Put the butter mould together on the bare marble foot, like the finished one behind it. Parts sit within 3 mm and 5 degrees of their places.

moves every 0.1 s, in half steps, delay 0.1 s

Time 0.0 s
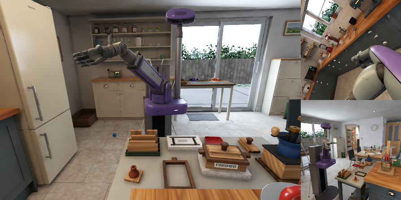C516 R434494413506501400405532495093t515490622i521603619m504605623r487605619l472601598e471503481

hold
B498497500
B494491500
B489481500
B483471500
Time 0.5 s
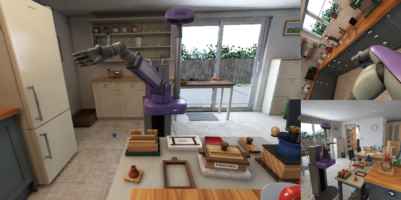C516 R431494415506501400405532495093t515490622i521603619m504605623r487605619l472601598e467503483

B478462500
R495500503 B473455500
B470449500
B467446500
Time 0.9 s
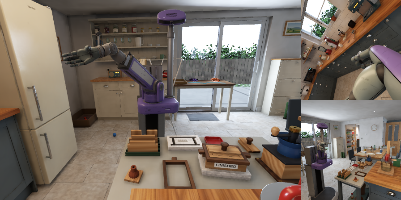C516 R412494424506501400405532495093t515490622i521603619m504605623r487605619l472601598e449503492

B467444500
B467444500
B468446500
B470450499
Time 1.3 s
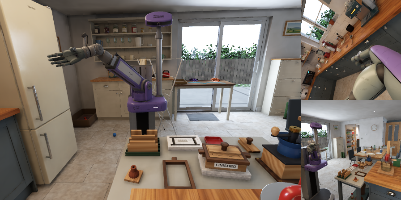C516 R388494435506501400405532495093t515490622i521603619m504605623r487605619l472601598e425503503

B473456499
B477462500
B483471500
B489481500
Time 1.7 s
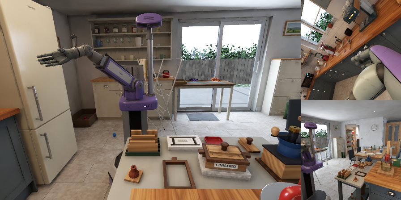C516 R370494444506501400406532495093t515490622i521603619m504605623r487605619l472601598e408503511

B494490500
hold
hold
hold
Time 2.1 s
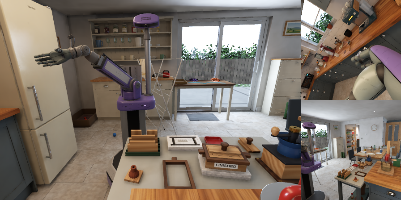C516 R369494444506501400405532495093t515490622i521603619m504605623r487605619l472601598e405503512

hold
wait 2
Ri501500500m501500500r500487503l500496502
Ri502500500r500461499l501477507
Ri502500500m502500500r502436478l506450499
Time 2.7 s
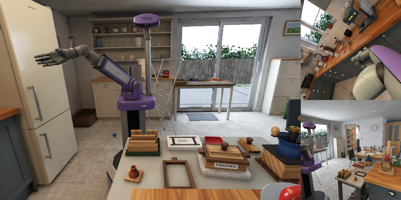C516 R369494444506501400405532495093t515490622i522603619m504605623r487598621l472599600e405503512

Rr503444462l509442479
Rr503467461l508456468
Rr501488477l505479475
Rr501497491l502495490
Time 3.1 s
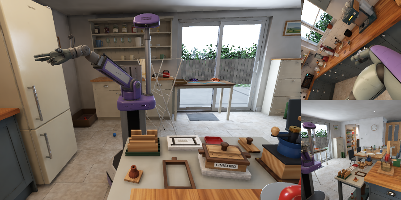C516 R369494444506501400405532495093t515490622i523603619m506605623r490534584l480536581e405503512

R500500500t500501500i500499500m500499500r501499496l502498493
R508508489506498503500t500505500i500496501m500495500l502499495
R516518477511494508500t500508500i500493502m500492500
R530530459520490514500t500510500i500491503m500490500
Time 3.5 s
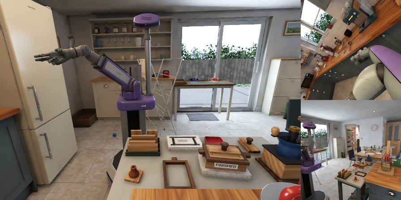C516 R369495443507503400405531495093t515493622i523601620m506602623r492532578l481532571e406503511

R542542447525488517500t500511500i500492503m500489500
R552550438531486520500t500511500i500491502m500489500
R554552439531484522500t500511500i500491501m500489500
R555550441532482524500t500509500i500490501m500489500
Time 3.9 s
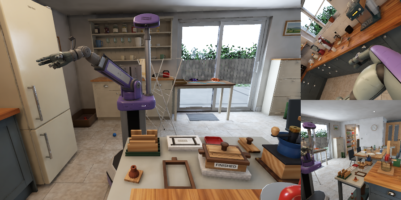C516 R378504433513520403403521491068t515506622i523590623m506589623r492532578l482532571e410505502

R557552443532482524500t500507500i500490500m500489500
R561552446532482524500t500505500i500490500m500489500
R562554448530480524500t500505500i500491500m500495500
R563552452528480523500t500506500i500496500m500495500
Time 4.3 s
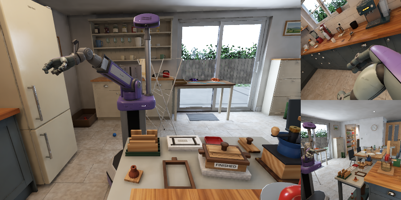C516 R389515423519542411402508483046t515515622i523577623m506575623r492532578l482532571e416508492

R563550454528480523500t500507500i500496500
R565550457528480523500t500498500i500496500m500498500
R566550459528480525500t500502499i500493499m500496499r500499498l501500498
R568550463528480525500t500501500i500499500m500499500r500499500l501500500
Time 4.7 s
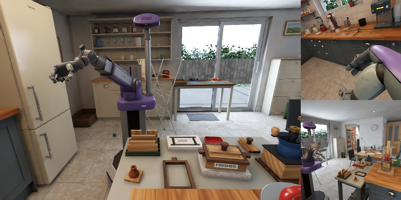C516 R401525414521561423404497471038t515519622i523571623m506572623r492532578l482532571e424511483

R565550465528480525500t500501500i501500500
R567548467528478525500t500505499i500499500m500498500r500500499l501500500
R566548471526478525500t500502500i500501500m500501500r499500500l500501501
R570546474526478525500t500503500
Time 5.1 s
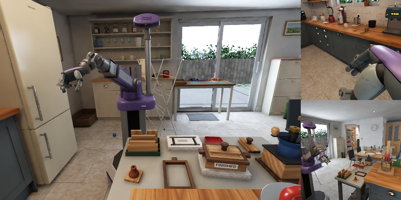C516 R414536408519577439410488457032t515522622i524569623m506570623r492531578l482532570e433514475

R569546476526478525500
R569546478526478527500
R568544482524476527500l501500500
R570544484524476527500
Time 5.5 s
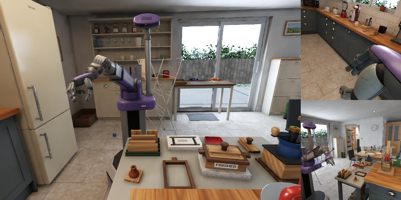C516 R427545404512588455420481443032t515524622i523571623m506571623r491531579l481533571e444517468

R570542484524476525500
R569540488524478527500
R569540490522478526500
R570540492522476526500
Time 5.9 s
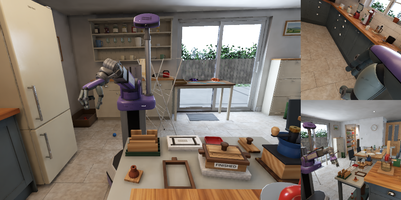C516 R439554402501595470434478428032t515524622i523571623m506571623r491531579l482532570e456521462

R568538492522476526500
R570538494523476529500
R571536499521476528500
R571536501521476528500
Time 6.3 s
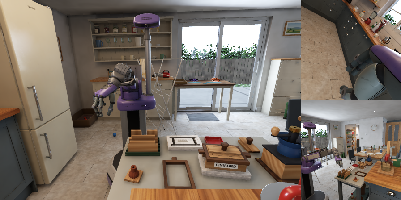C516 R452562401486598483450479416032t515524622i523571623m506571623r491531579l482532570e469526458

R568534504522476526500
R568532504521476528500
R570532506519476528500
R570530506519478528500
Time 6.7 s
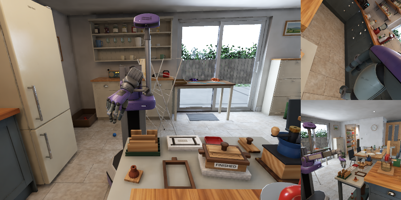C516 R465568401470595494467483407032t515524622i523571623m506571623r491531579l482532570e482531456

R570530508519478528500
R567530510519476528500
R565530510519476530500
R557528510519476530500
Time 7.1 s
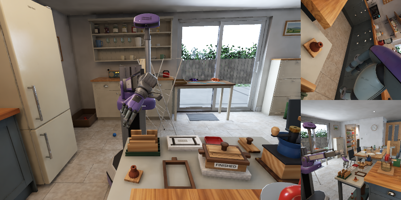C516 R478574403453588499485491402032t515524622i523571623m506571623r491531579l482532570e496536455

R553532510519478530500
R543550510513484521500
R537576509506492509500
R521580508
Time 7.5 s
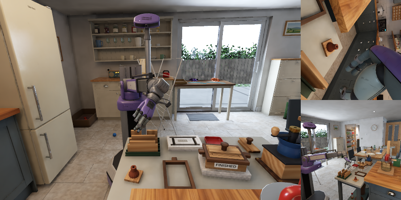C516 R487580404439579501497499400032t515524622i523571623m506571623r491531579l482532570e505541455

R509566504
R500538502
hold
hold
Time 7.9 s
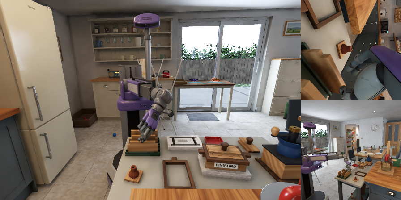C516 R490593405438579501498500400032t515524622i523571623m506571623r491531579l482532570e508552455

hold
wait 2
R495496503
hold
hold
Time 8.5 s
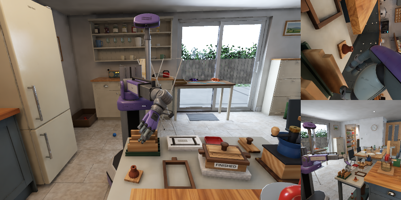C516 R490593405439579501498500400032t515524622i523571623m506571623r491531579l482532570e507552456

hold
R500514500500498500500t500501500i500499500m500499500
R502530500t500504500i500495500m500496500
R502540500t500505500m500495500
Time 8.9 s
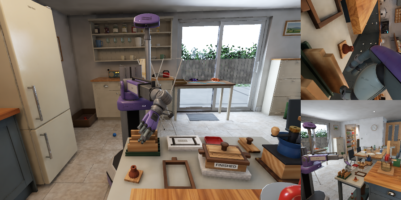C516 R490596405439579501499500400030t516525622i524570623m506570623r491531579l482532570e507555456

R500538500i500494500m500495500
R498528502t499504500i500494500m500495500
R498516502500500500500t499504500i500494499m500495500
R498506502t500504500i500494499m500495500
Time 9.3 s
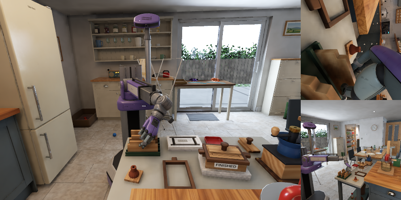C516 R490602405438579501499500400017t515531622i524562623m506564623r491531579l482532570e508560456

Rt500504500m500495500
Rt500504500i500499500m500495500
Rt500504500i500497499m500495500
Rt500499500i500496499m500495500
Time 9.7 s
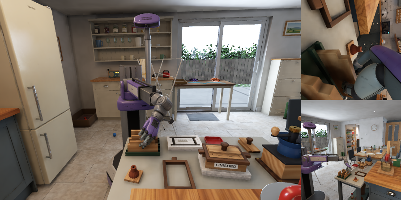C516 R490602405438579501499500400010t515534622i524559622m506558623r491531579l482532570e508560455

Rt500502499i500501500m500499499
Rt501507497i499500500m500498498r500500498l501500500
Rt501513496i499498500m500497498r501499496l501499497
Rt501514496i499495499m500494498l502499496
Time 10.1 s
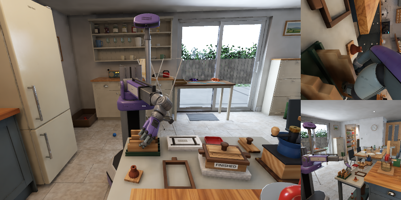C516 R490602405438579501499500400009t515535621i523559622m506558623r491531577l482532569e508560455

R498498502t501512496i499494498m500493497r500499496
Rr500499496l502500496
Rr500499496l501499496
Rt501511496r500499496l501499496
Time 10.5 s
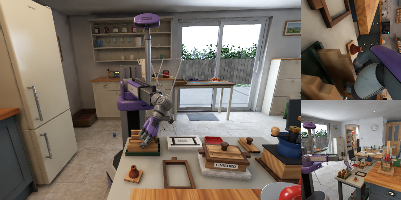C516 R490602405438579501499500400008t515536622i523558622m507558623r492530573l483531564e508560455

R498488502r500499496l501499496
R498468502r500499496l501500497
R516452503504500499500r500499496l501500497
R546448504511498496500r500499496
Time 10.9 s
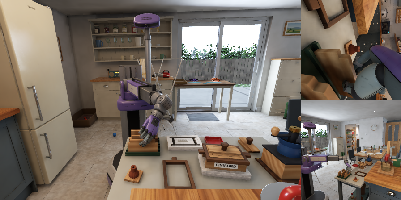C516 R491598405439579501499501400008t515536622i523558622m507558623r492528569l484530559e508556455

R580458506518498493500
R600472508522496492500r500500496l500501499
R612482510526496490500
R614488510526496490500
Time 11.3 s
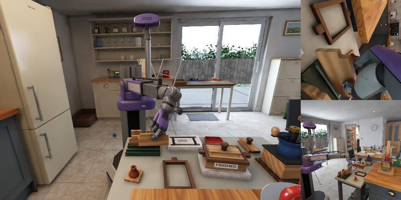C516 R508592407442581511502514401008t516536622i523558622m507558623r492528566l483531557e521547451

R614488510526496490500
R614488510526496490500
R612488510526496490500
R608488509524498490500
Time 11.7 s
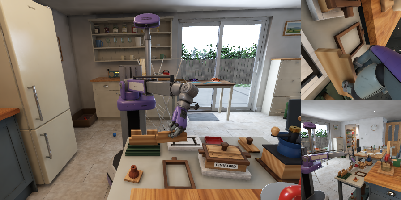C516 R530590409446581523505530405008t516536622i523559622m507558623r492528565l483531557e539542444

R588496508520498491500
R556512506513498494500
R524520504
R506514503
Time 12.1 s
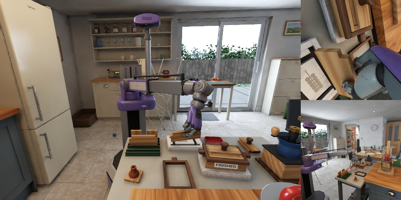C516 R543592410448580530508539408008t516536622i523559622m507558623r492528565l483531557e549542440

R498504502500500498500
hold
hold
hold
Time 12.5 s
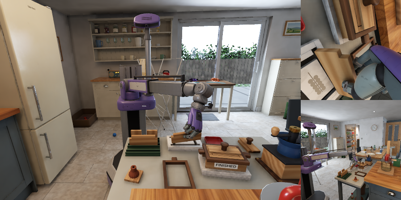C516 R543593410449581530508540408008t516536622i523559622m507558623r492528565l483531557e548542440

R498500502498502502500
R500506502495502505500t499511496i500495499r500501498
R500510502495504507500
R500510502
R498508502
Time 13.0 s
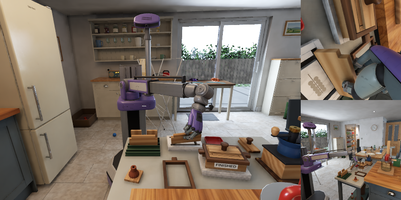C516 R543595410447579529505537407008t515536622i524558622m507558623r492529565l483531557e550545441

R498506502
hold
R498500500498500500500
R496498499494500501500t502511496m499493497
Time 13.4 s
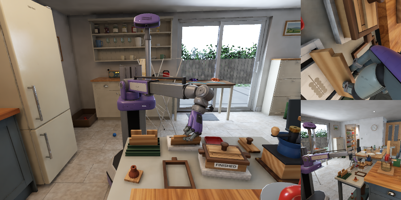C516 R543596410447579529505537407008t514536622i524559622m507558623r492529565l483531557e550546441

R495498503486500501500
R496498509480502500500
R496500513474502499500
R495500515471504501500
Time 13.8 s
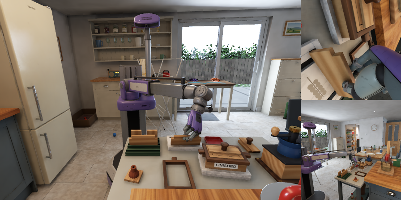C516 R543597410447582520504526404008t515536622i524558622m506558623r492529565l483531557e550548447

R495502515471504501500
R497504516475502502500
R497506516479502504500
R499508514480502509500
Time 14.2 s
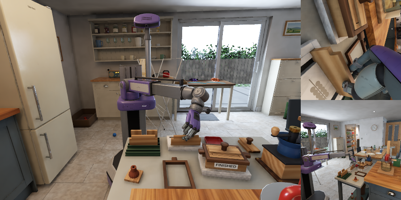C516 R542598413446584507502510401008t515535622i524559622m506558623r492529565l483531557e550552456

R503508509486502510500
R505508505492500511500
R506508503498500510500
R508510503500500510500
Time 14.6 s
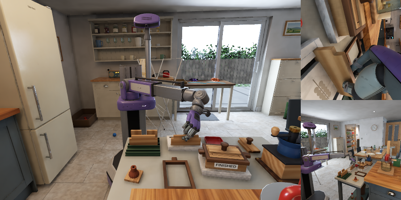C516 R543599414440580502501503400008t513535622i524558622m506558623r492529565l483531557e553556459

R496496499500500498500t504511496
hold
hold
hold
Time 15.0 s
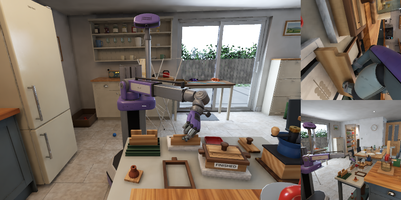C516 R543599413441581502501503400008t514535622i524558622m506558623r492529565l483531557e552556459

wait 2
R498496502502500502500t502506498i499497499m500497498
Rt499500500i500501500m500499500r500500499l500500499
Rt500499500m500501500r500500499l500500499
Rr500500501l500500501
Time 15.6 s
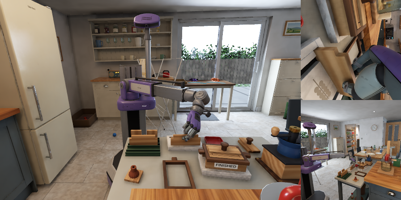C516 R543599413440580503501504400010t514534622i524559622m506558623r492529564l483531556e553555459

Rt500499500i500501501m500501500r500500501l500500501
Rm500501500
Rt500495500i500505501m500505500l500500501
Rt501492500i500508501m500509500r499501506l500500506
